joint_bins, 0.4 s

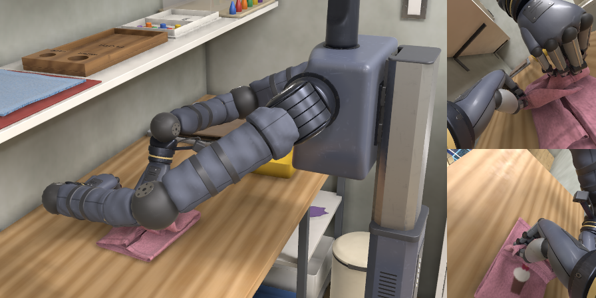R joints 65 -7 -81 77 66 -74 -8, 422 187 73, -1 -26 -97, 4 97 -26, 0, tips 13 35 125, 25 46 124, 3 51 125, -12 47 121, -28 49 109. L joints 52 41 -61 59 138 -75 -98, 557 182 73, -2 -55 -83, 3 83 -55, 1, tips 13 -34 125, 17 -49 125, 3 -50 126, -13 -47 122, -28 -49 109. Torso joints 723. Base. Camera -294 1288 798, 41 -83 -39, -90 -44 -2

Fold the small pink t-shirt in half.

133 123 119 119 134 136 128 1 128 128 128 128 128 128 128 128 128 128 128 128 128 128 128 127 125 129 118 130 122 122 0 128 128 128 128 128 128 128 128 128 128 128 128 128 128 128 127 128 128 128
